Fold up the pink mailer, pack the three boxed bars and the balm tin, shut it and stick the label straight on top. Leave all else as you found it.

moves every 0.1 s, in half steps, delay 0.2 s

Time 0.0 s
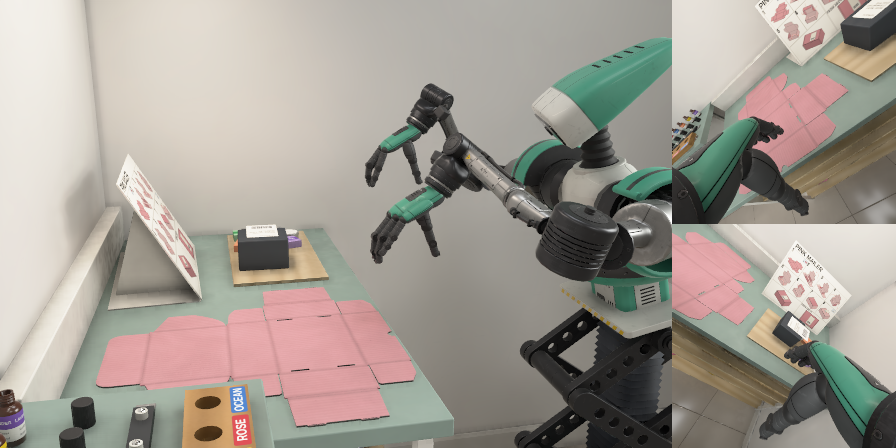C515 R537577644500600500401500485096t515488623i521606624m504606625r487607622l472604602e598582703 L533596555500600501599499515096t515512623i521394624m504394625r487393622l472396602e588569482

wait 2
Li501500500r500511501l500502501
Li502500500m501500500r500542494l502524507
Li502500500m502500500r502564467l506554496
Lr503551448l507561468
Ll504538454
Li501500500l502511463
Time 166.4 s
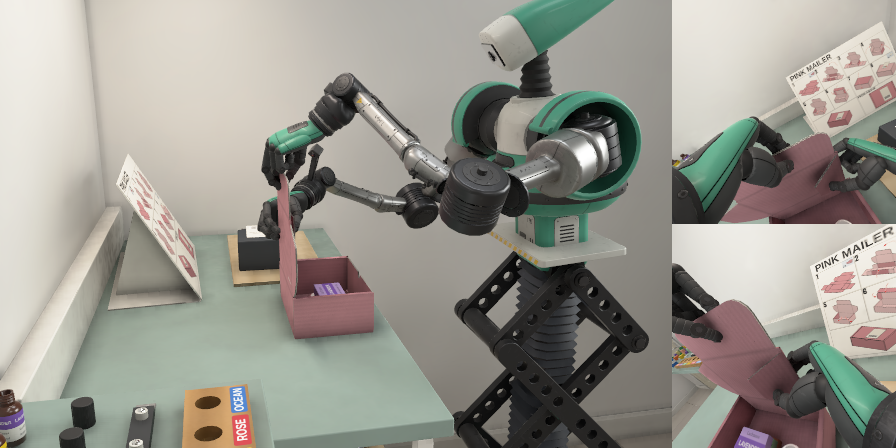C515 R474591578516543411402498481014t515533623i523561625m506561624r490541563l479539557e554599673 L473562564482597518597514518000t516460623i524449625m506449625r490456556l478459552e553556499

Rt501508498i499493499m499496499r500500498l501500499
Rt501509498i499493498m499495499l501500498
Rt501509497i499492497m500494498r500501498
Rt501510497i499491497m500493498
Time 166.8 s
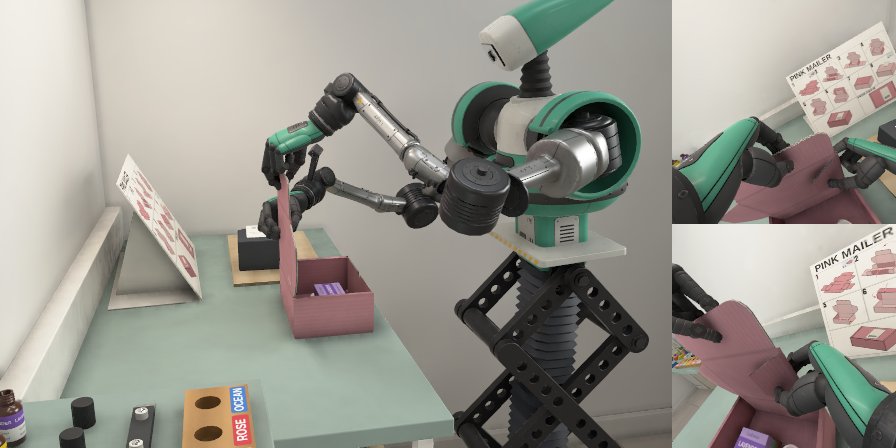C515 R473591577516543411402498481008t515537623i523559625m506559624r490541561l479540556e554599673 L473562564482597518597514518000t516460623i524449625m506449625r490456556l478459552e553556499

Rt501509497i499490497m500493497
Rt500510497i499490497m499493497
Rt501512496i498489496m499492497
Rt501513495i498488496m499491496
Rt501515494m500490496
Ri498487495
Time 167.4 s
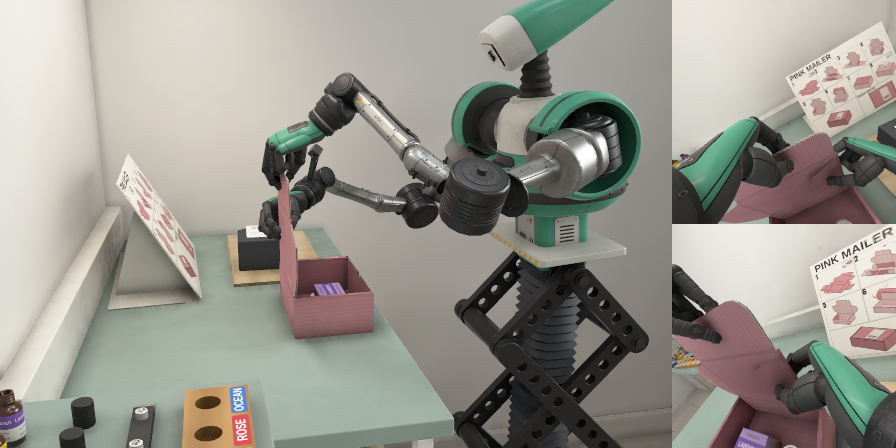C515 R473591577516543411402498481003t515539622i523557625m505557624r490542560l479540554e554599673 L473562564482597518597514518000t516460623i524449625m506449625r490456556l478459552e553556499

Rt501517493m500490495r500500499l500501499
Rt501518493i497487495m499489495
Rt501519492i497486494r500500498
Rt501520491m499489494r500501498l500500499
R499502498500500500500i498485494m499488494
R500504496498502505500t502520491r500501498l500500498
R500502496495502508500l500501498
R500502494496502506500t501519492i498486494m500489494
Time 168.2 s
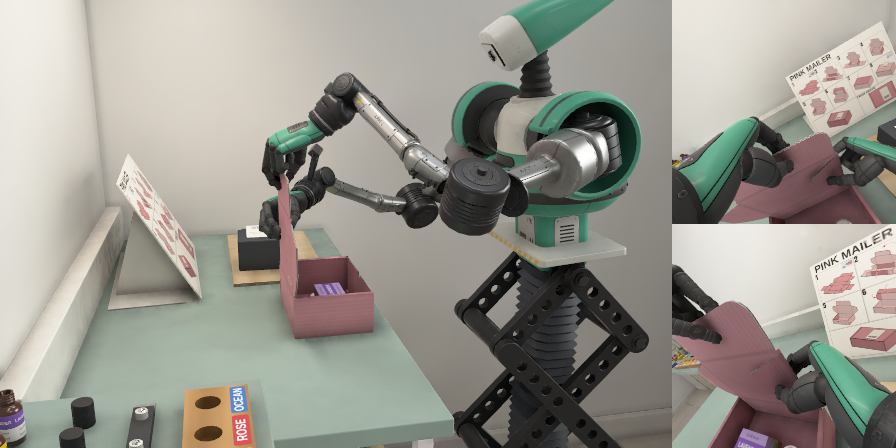C515 R473591577515543411402497482002t515539623i523557625m505556624r490542558l478541553e554599673 L473562564482597518597514518000t516460623i524449625m506449625r490456556l478459552e553556499

R498502494t501518492
R495500493t501517493i497487494m500491495
Ri497488495
Rt501517493m500492496
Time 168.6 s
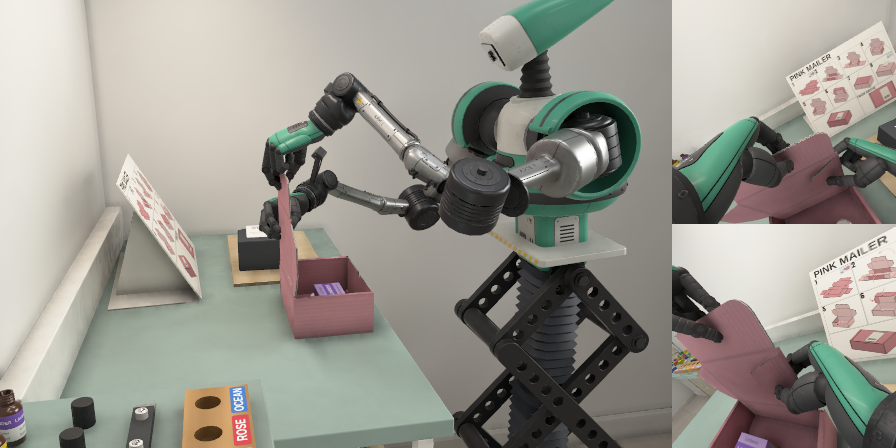C515 R473591577512541410402493483003t515538623i524556625m505555624r490543556l478542551e555601673 L473562564482597518597514518000t516460623i524449625m506449625r490456556l478459552e553556499

Rt501518493i498488495
Rt503530485i497482492m500486492
Rt503531484i496481491m499485492
Rt503533482i495479490m498484491
R499496492498500501500t502535481i491481491
Ri491481491
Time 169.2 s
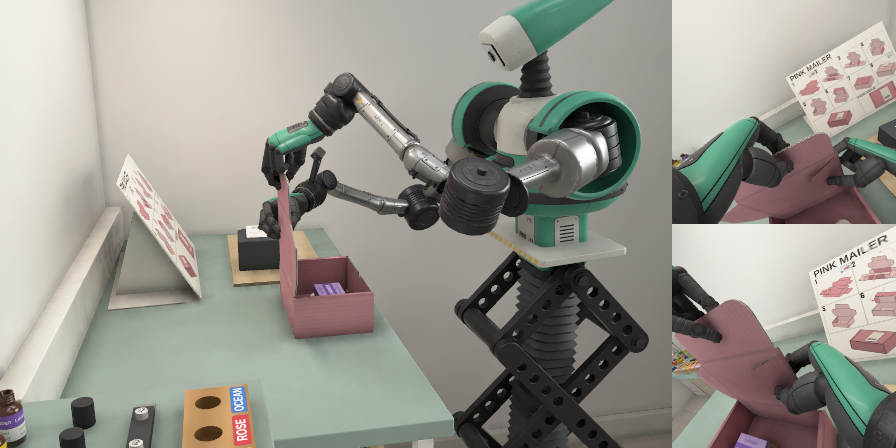C515 R472591577513542410402494483002t517538623i529554624m509554623r490543556l478542551e555601673 L473562564482597518597514518000t516460623i524449625m506449625r490456556l478459552e553556499

Ri494480490
Lt505464479i494521490m498518489l500499499
Lt502481492i497510496m499509495
Lt500501500i500500499m500501500l500501500
Li500499500m500499500l500501501
